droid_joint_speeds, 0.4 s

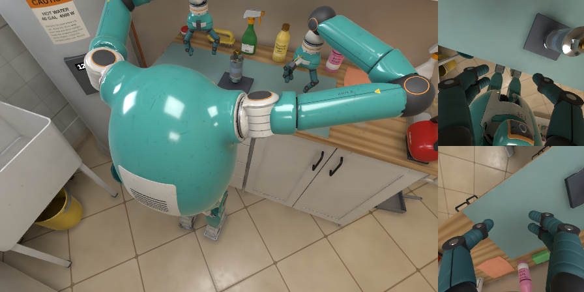R joints 78 98 -51 129 108 -91 -8, 334 -313 1068, 6 2 -100, 48 88 4, 58, tips 0 -38 145, 12 37 147, -12 37 147. L joints 100 48 -56 115 107 -104 -163, 347 68 1105, 1 0 -100, 28 -96 0, 72, tips 0 45 145, 12 -44 147, -12 -44 147. Torso joints 482. Base. Camera -382 -283 1638, 52 20 -83, 36 -93 -1

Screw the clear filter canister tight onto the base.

done
